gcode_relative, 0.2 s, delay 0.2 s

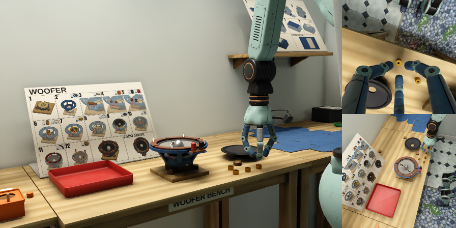R 349 -69 50, 1 -1 -100, 27 96 -1, 27, tips 0 -22 147, 19 11 147, -19 11 147. Base. Camera -349 746 321, 81 -57 -14, -58 -82 -3

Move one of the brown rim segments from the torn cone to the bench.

G91 G1 X-0.4 Y0.0 Z36.3 A0.0 B0.0 C0.0 S27.5
